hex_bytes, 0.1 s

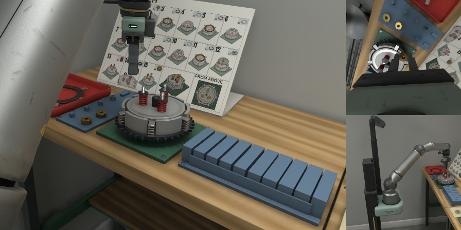R -75 246 765, 0 100 0, -5 0 100, 24. Camera 372, 3 43 90, 100 -7 0

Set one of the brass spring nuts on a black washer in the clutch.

77076D7DD7FD80153FFF8
